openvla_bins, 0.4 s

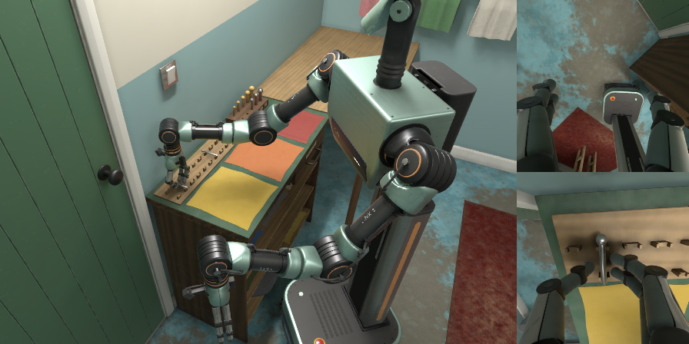R -303 38 1456, 0 75 66, 45 -59 68, 22, tips 0 -20 145, 12 19 146, -12 19 146. L -100 363 1004, -1 76 66, -24 -64 73, 126, tips 0 75 145, 12 -74 147, -12 -74 147. Base. Camera 1828, 1 -75 -66

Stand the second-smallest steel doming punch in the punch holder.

128 133 133 128 128 128 45 128 128 128 128 128 128 128 128 128 128 128 128 128 128 128 255 128 128 128 128 128 128 128 128 128 128 128 128
